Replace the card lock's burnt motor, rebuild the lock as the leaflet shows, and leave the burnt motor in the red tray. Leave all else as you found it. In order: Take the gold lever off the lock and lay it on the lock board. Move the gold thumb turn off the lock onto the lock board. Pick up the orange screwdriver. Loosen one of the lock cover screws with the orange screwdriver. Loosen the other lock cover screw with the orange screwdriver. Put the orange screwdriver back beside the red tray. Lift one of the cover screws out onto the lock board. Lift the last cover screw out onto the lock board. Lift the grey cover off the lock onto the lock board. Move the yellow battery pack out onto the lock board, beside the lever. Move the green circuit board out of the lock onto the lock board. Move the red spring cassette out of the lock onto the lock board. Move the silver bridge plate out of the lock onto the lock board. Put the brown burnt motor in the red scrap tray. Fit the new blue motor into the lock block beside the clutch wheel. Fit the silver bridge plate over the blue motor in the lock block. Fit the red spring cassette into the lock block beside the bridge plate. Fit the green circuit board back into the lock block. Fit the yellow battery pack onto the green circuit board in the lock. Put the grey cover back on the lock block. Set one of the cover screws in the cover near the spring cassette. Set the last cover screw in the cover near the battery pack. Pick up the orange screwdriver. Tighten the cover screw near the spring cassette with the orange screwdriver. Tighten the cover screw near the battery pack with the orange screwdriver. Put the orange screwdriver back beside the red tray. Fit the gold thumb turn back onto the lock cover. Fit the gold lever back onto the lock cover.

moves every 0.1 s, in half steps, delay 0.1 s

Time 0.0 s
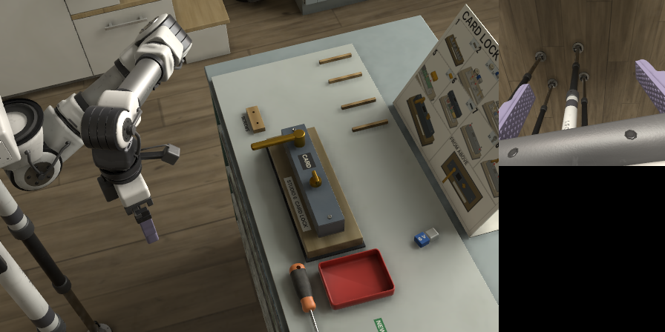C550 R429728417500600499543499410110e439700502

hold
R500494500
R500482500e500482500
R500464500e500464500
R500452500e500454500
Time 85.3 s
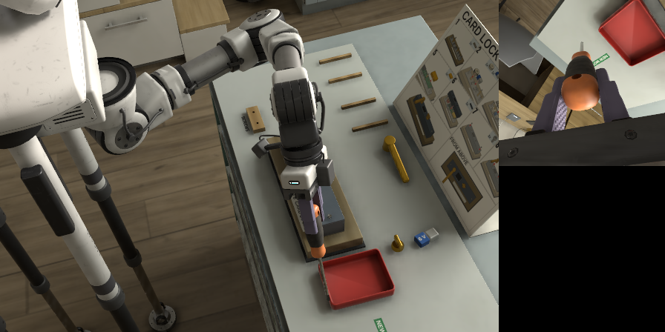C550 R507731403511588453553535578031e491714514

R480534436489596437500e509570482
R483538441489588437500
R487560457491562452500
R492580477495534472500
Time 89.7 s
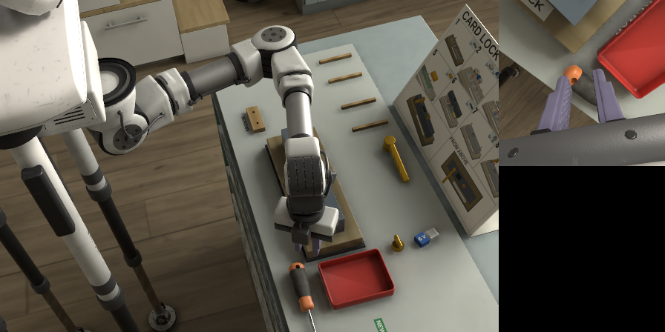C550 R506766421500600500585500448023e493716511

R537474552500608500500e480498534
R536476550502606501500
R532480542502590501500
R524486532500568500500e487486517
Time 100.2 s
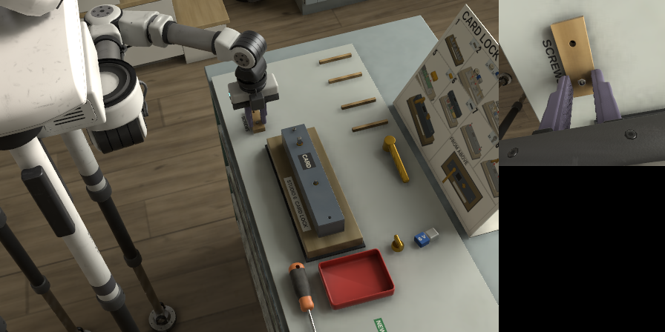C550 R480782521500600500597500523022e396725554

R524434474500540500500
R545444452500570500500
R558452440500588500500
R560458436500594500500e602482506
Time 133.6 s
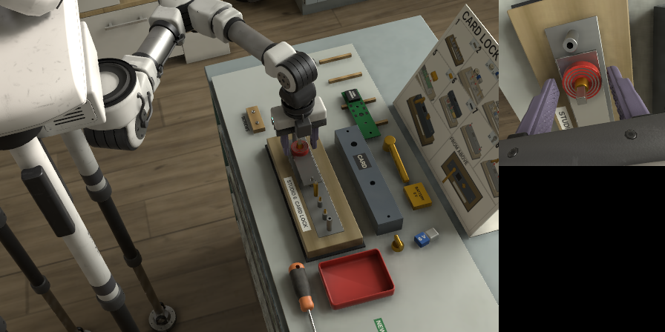C550 R505770487499600500597501523053e442716552

hold
hold
hold
hold
R500484500
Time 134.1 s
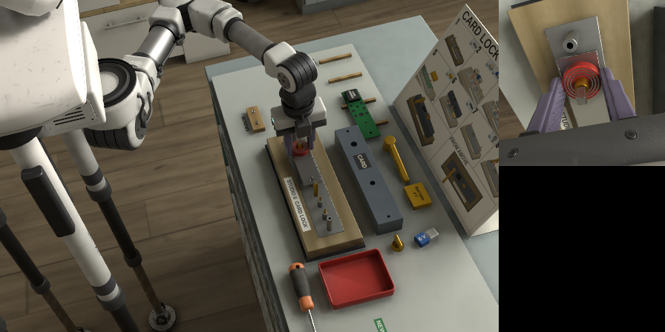C550 R505771487500600500597500523039e442716552

R500468500
R500458500
R502454501
R501442504
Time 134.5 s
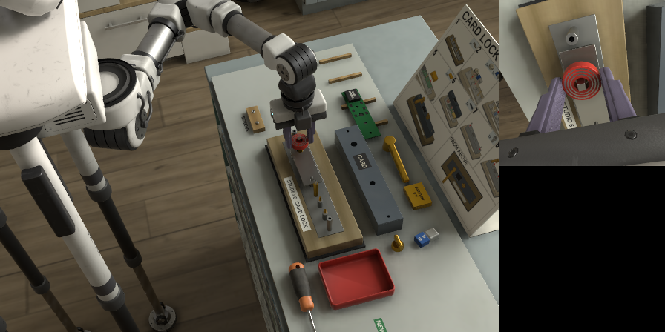C550 R505764487500600500597500523039e442713552

R501438513
R495470546
R490512580e436526520
R487538598e424538520
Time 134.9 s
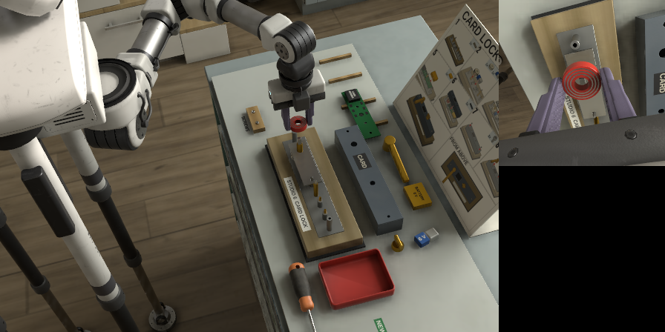C550 R504756496500600500597500523039e435710554

R487546598
R488552594
R489558584
R493572554
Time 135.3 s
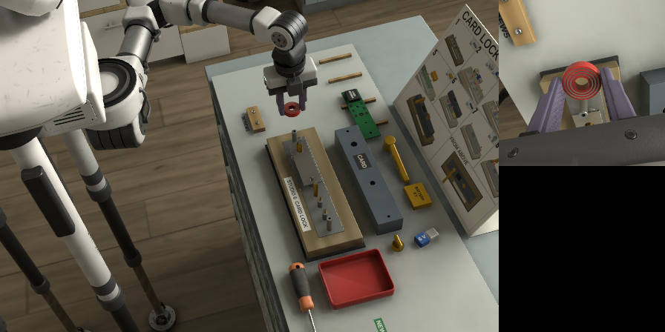C550 R501767516499600500597501523039e421718556

R496582522
R499572504
R501554498
R501536498
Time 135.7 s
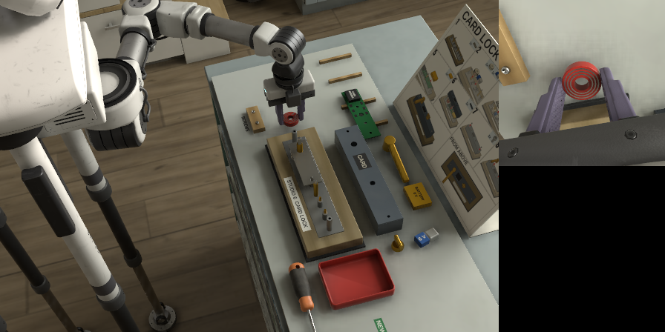C550 R501782519499600500597501523039e419724556

R498524499e499520498
R500512500
hold
hold
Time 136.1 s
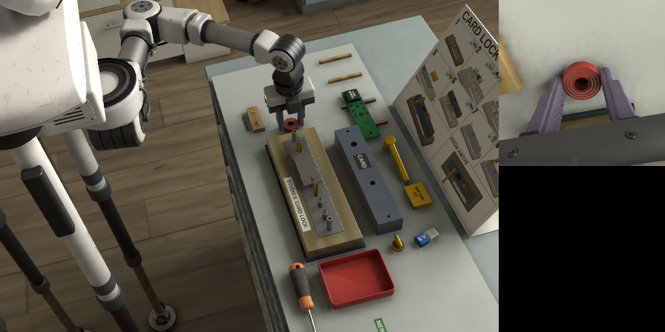C550 R501785519500600500597500523039e418727555

R500502500500500500515
R500500500
hold
hold
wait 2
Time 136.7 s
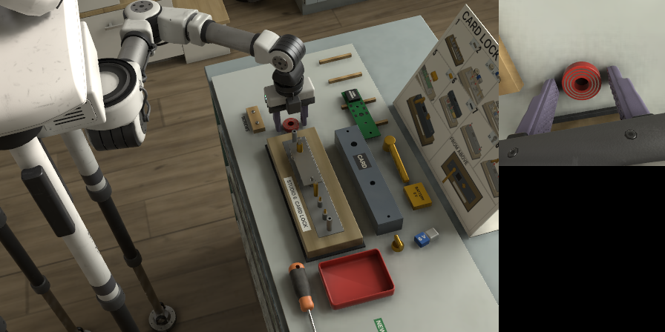C550 R501785519500600500597500523054e418727555

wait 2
R500470500
R501440498
R502424484
R505426466
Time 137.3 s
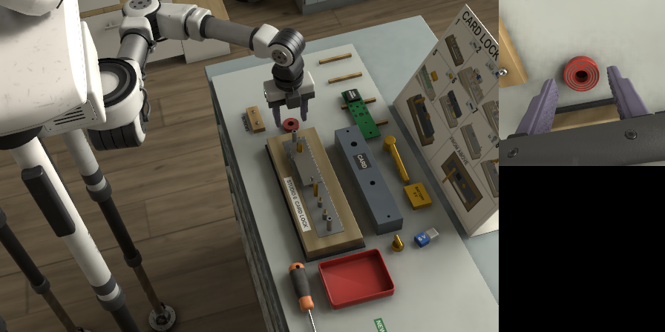C550 R501777518500600500597500523054e419721556

R511444439
R513464416500500500503
R514474406
R514474406
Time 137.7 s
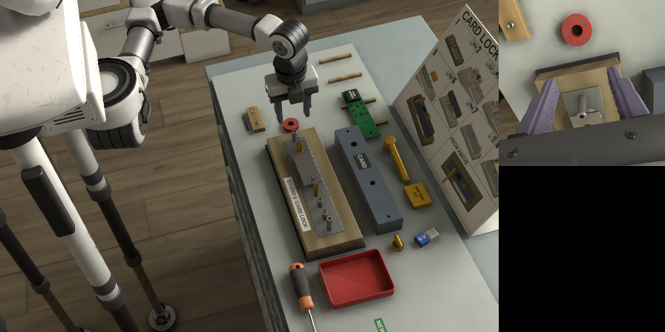C550 R503767507500600500597500523054e427717555

R514474404
R514476406
R512480420e569488476
R510484436e556496478
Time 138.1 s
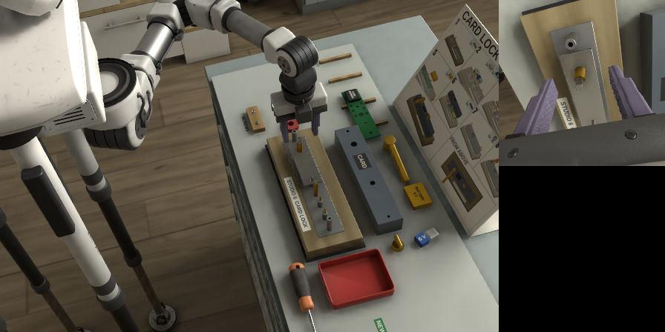C550 R506761484500600501597500523057e447712550

R504490464e530498488
R501496488
hold
hold
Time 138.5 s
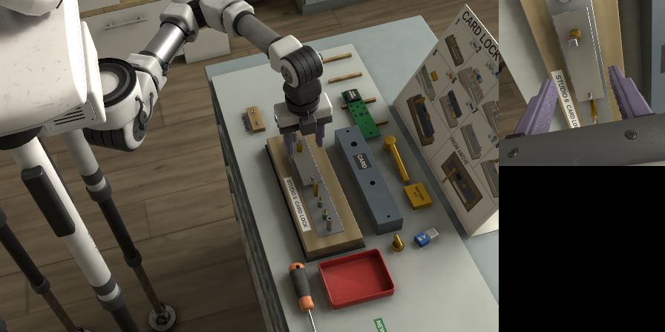C550 R507759478500600500597500523057e451711548

R500526500
R500550500
R500558500498502499500
R500550500
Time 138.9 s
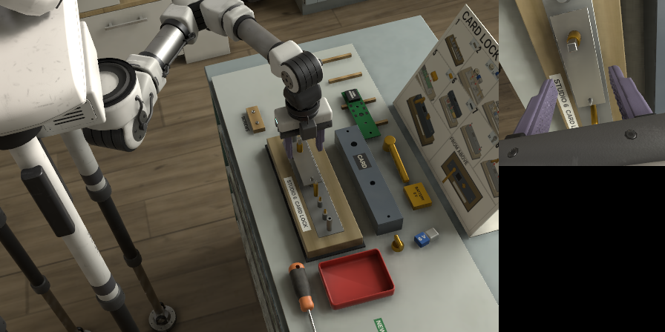C550 R507766478500600500597500523057e451715548

R498536499
R498524499
R500512500
hold
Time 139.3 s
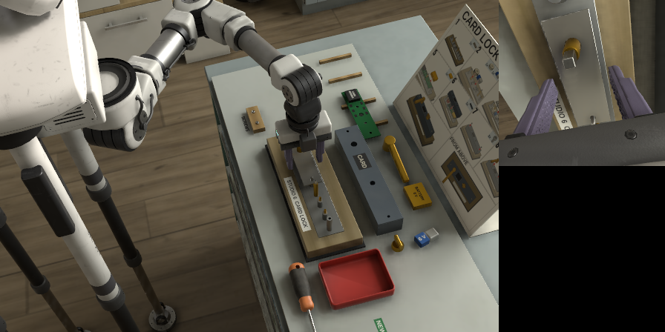C550 R507773478500600499597500522057e451718549

hold
R499500502500500500476
hold
hold
hold
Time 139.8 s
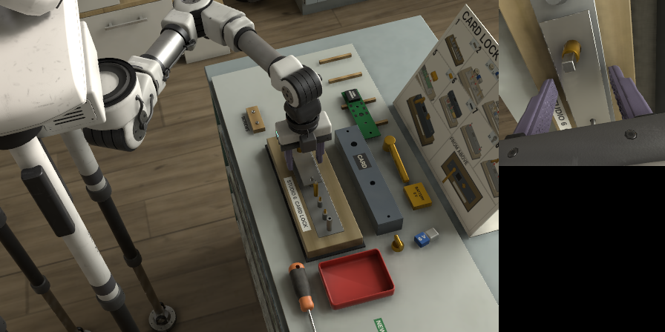C550 R507773478500600499597500522057e450718549

hold
hold
hold
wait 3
R500484500
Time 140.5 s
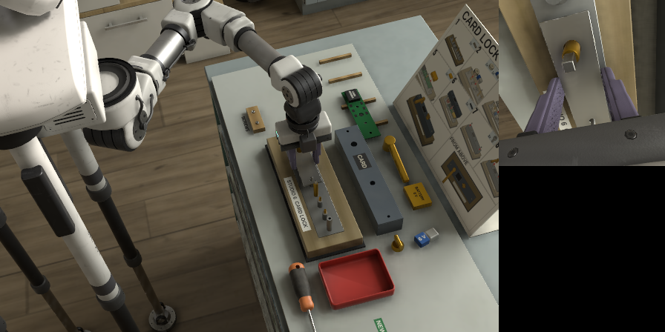C550 R507773478500600499597500522042e450718549

R502468501
R502458501
R500454500
R500446500
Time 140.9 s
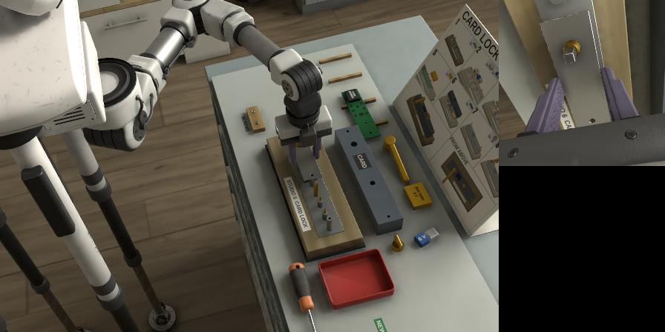C550 R507768478500600499597500522042e451715549

R502440507
R511452536
R520472568
R528494591e458514517
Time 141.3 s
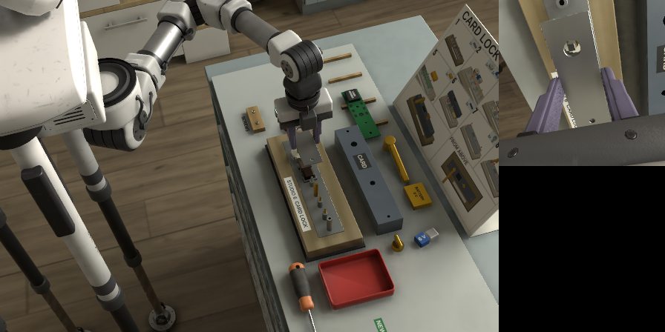C550 R508756483500600499597500522042e447710550

R530510600
R531516604
R531518604
R531516604
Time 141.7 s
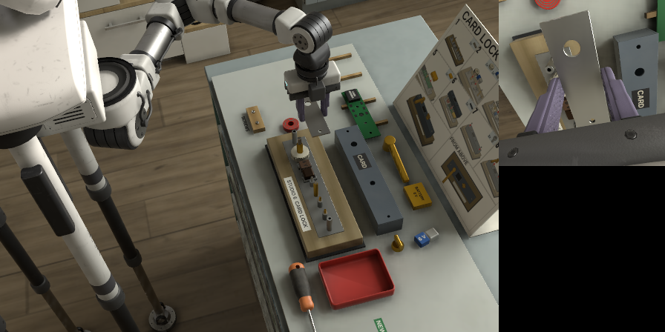C550 R515757504500600499597501522042e439713553

R531516604502498499500
R532516602
R532518602
R532516602
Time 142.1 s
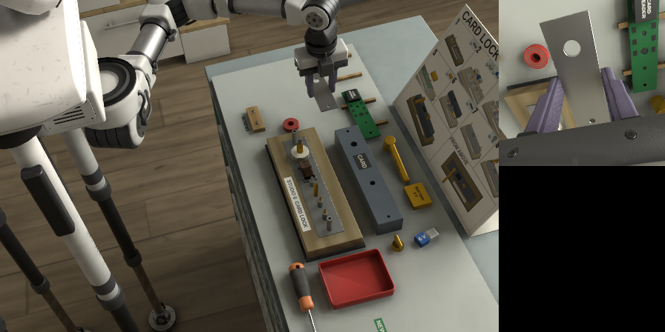C550 R521761526500600499597500523042e436715554

R531516604
R531516604
R532518602e524510494
R532518602502500501500
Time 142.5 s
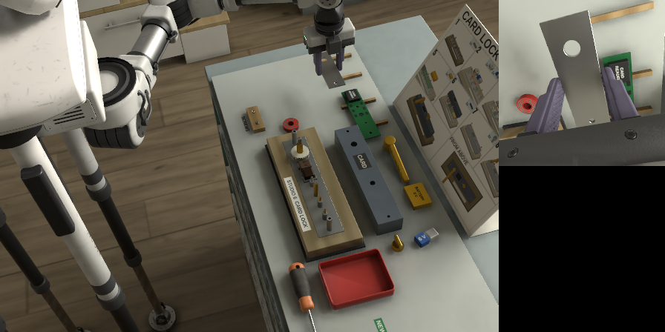C550 R528765549500600499597500523042e438716553

R531524598
R522544569
R513568535
R507568512
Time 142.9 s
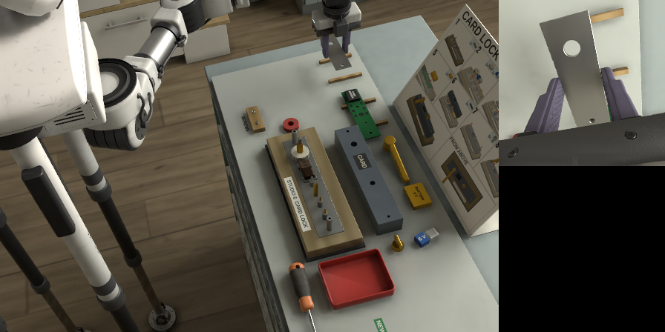C550 R533773566500600499597501523042e444720551

R501554502
R501536498
R501524498
R501512498
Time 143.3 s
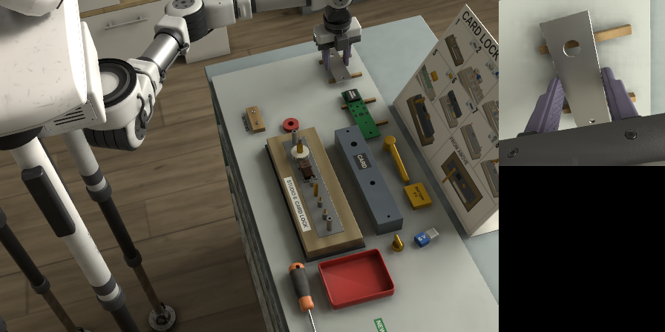C550 R533783567500600500597500523042e444724551

hold
hold
R500504500500500500514
R500502500
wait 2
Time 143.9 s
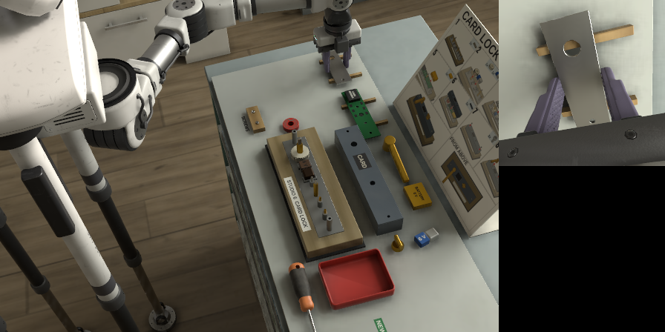C550 R533784567500600500597500523043e444724551

hold
hold
hold
hold
R500468500
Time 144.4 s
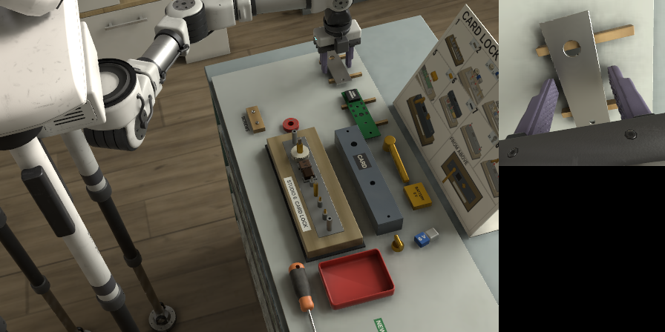C550 R533784567500600500597500523056e444724551

R498438493500500500497
R490434462
R481452426
R475468406e473492509
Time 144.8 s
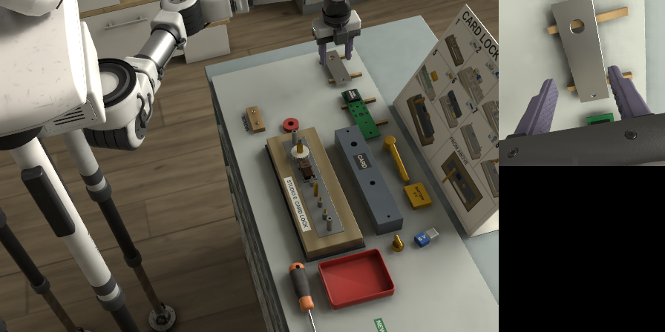C550 R532773561500600500597500523055e443720552

R472476399498500499494e475500508
R470480398e482500505
R471480396498500501497e489498503
R471480396
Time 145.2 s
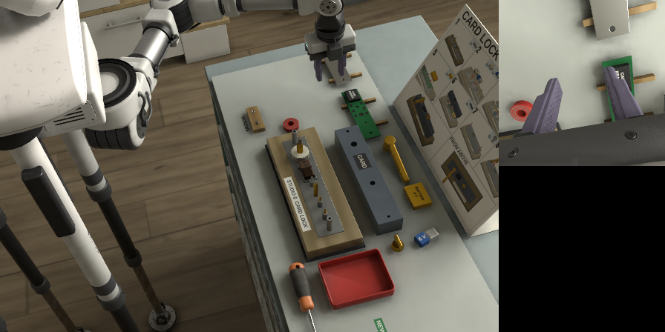C550 R525767538501600500597499523044e436718553

R471482396499500502497
R471482396
R471480394498500499500
R471480394
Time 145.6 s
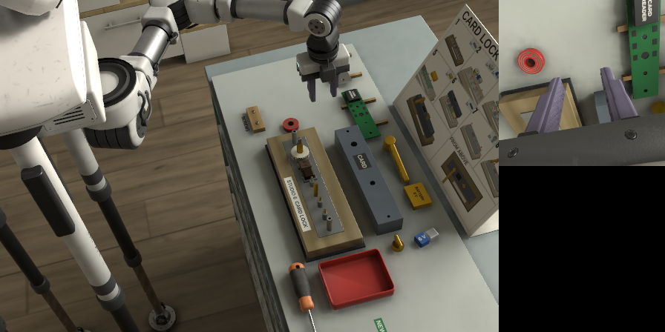C550 R519763515500600500597500523041e438716553

R473480397
R473482397
R473486397500500500497
R471498396
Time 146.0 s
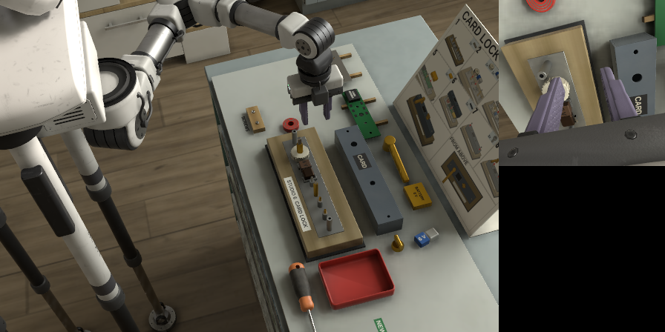C550 R513759493501600500597499523041e444713551

R472510401e552506479
R476522416
R482530437
R491522466
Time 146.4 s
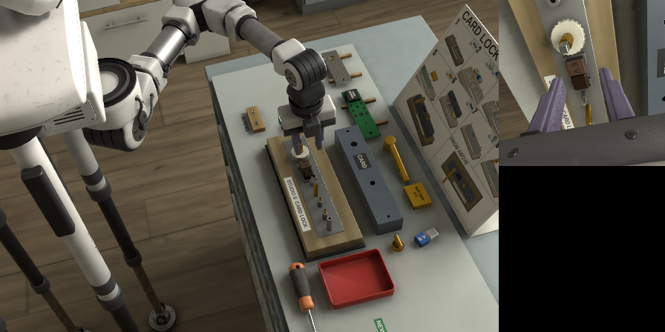C550 R508763476500600501597499523038e454715547

hold
hold
R500500500
R500502500
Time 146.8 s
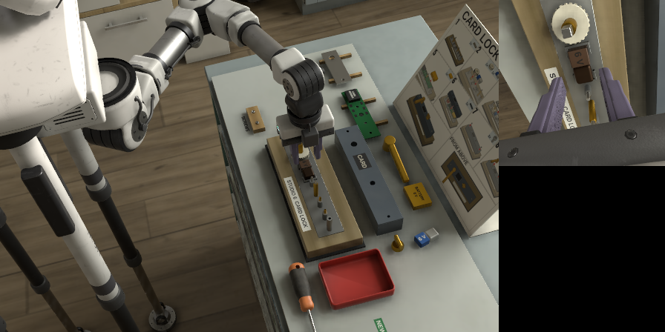C550 R508764474500600500597500523038e455715547

R500516500
R500532500
R500540500
R498538499
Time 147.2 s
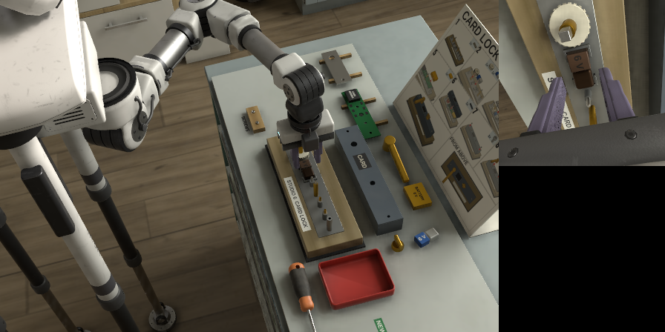C550 R508769474500600500597500523038e455717547

R498526499
R500516500
hold
hold
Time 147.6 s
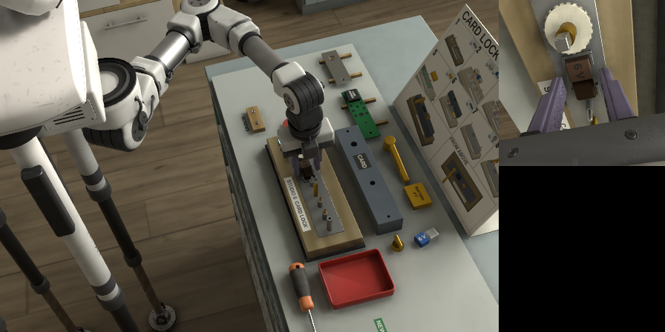C550 R508774474500600500597500523038e454720547

R500500500499500502477
hold
hold
hold
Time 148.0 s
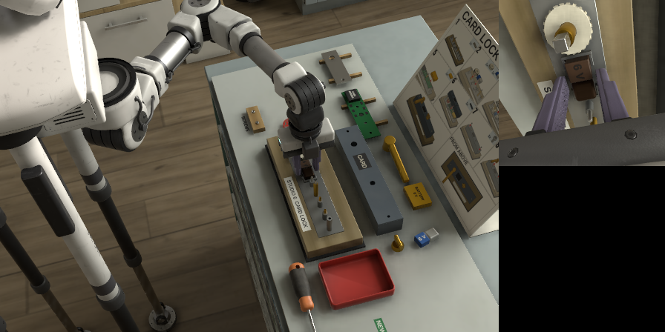C550 R508774474499600500597501523024e454720547

hold
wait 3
R500482500
R502460501
R502440501
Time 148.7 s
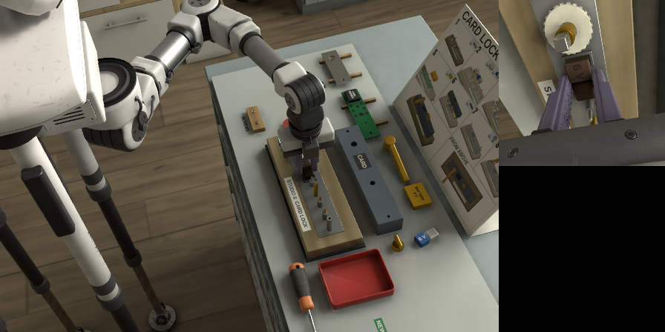C550 R508772474499600500597501523023e454718547

R502426499500498500500
R505416489500488500500
R510420472500476500500
R519460439500452500500
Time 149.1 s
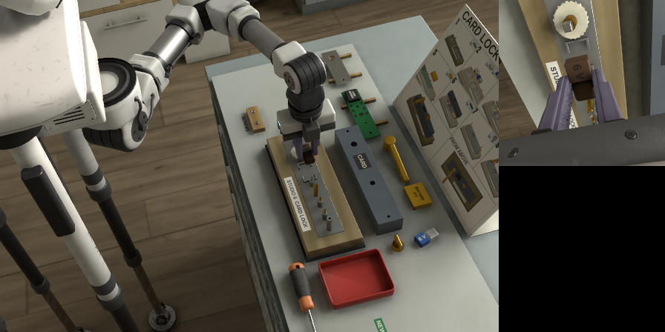C550 R508755472500600500596500529023e458708545

R527504410500430500500
R531528397500418500500
R531530397501416498500e585490428
R531530397501414498500
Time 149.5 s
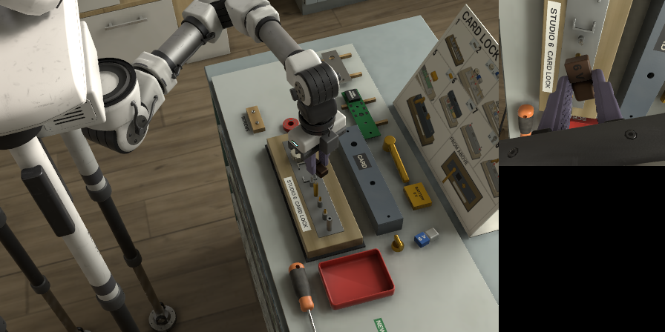C550 R514756453499600500569501572023e475703532

R532530395501414498500
R532534395501416498500
R533538397499418498500
R532544401499420498500
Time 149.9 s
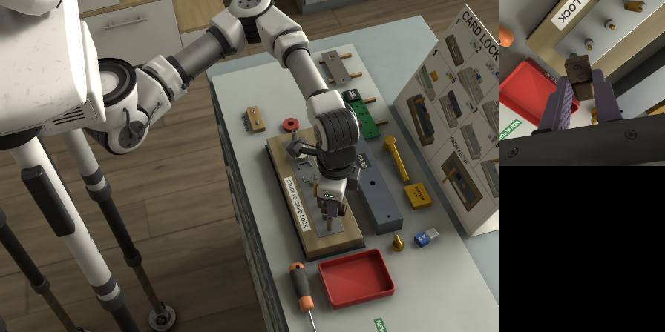C550 R521762431499600500514500599023e490702513

R529548404501422498500
R526544416501432498500
R521536433499446498500
R513522462499468498500
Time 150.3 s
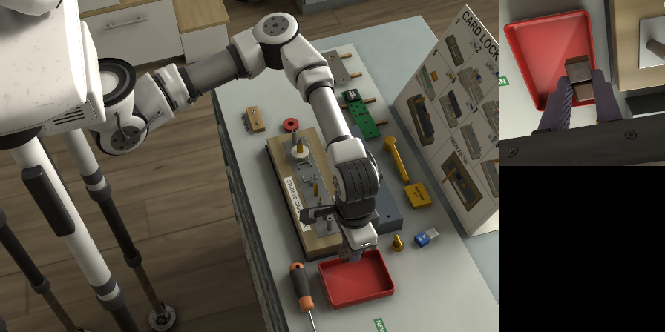C550 R527771412500600500462500593023e499705496

hold
R500500500500498500500
hold
R500504500
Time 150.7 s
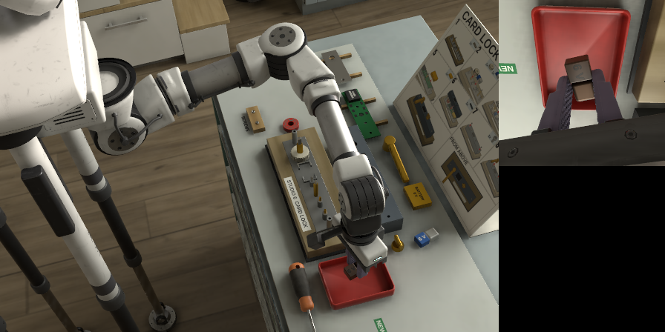C550 R528773409500600500453500588023e500706495

R500520500
R500536500
R500538500
R500530500
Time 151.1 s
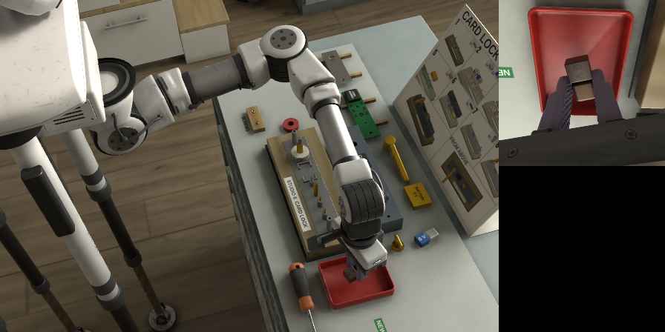C550 R528778409500600500453500588023e500709494

R500522500
R500516500
R500508500
hold
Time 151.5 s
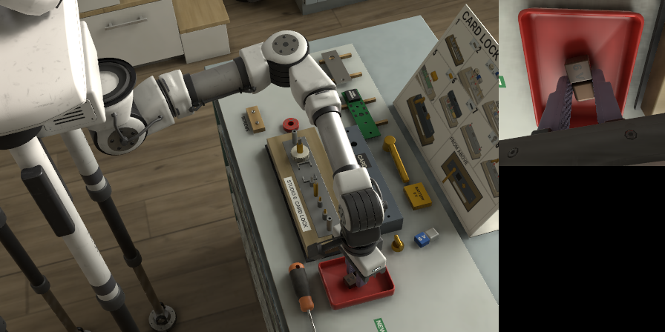C550 R528782409500600500453500588023e500710494

R500504500500500500500
hold
R500504500500500500515
R500502500
R500500500
R500498500
hold
